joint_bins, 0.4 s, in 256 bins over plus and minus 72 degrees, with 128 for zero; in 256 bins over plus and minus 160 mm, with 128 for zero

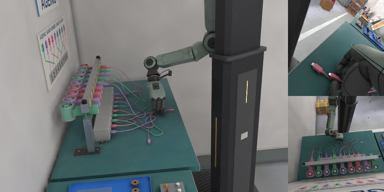R joints -47 -9 86 36 -89 -112, 161 252 2, 0 0 -100, -90 44 1, 13, tips 22 34 129, 23 79 130, 8 53 89, -13 48 80. Torso joints 841. Base. Camera -1086 1090 713, 80 -47 -38, -53 -84 -7

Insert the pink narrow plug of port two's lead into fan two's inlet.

128 128 128 128 128 128 13 128 132 128 128 124 128 128 128 128 128 128 128 128 128 128 128
